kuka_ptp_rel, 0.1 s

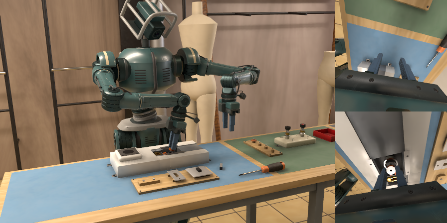R joints 74 6 -96 99 -106 98 6, 340 10 70, 0 -23 -97, 100 0 0, 24. L joints 65 64 -71 120 80 -92 -36, 383 264 136, 0 -1 -100, 100 0 0, 47. Torso joints 457. Base. Camera 1665 -469 556, -92 32 -23, 34 94 -3

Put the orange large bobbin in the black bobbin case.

R: PTP_REL {A1 -0.21, A2 0.15, A3 -0.24, A4 0.13, A5 -0.26, A6 -0.22, A7 0.07}
R: GRIP(14.0)
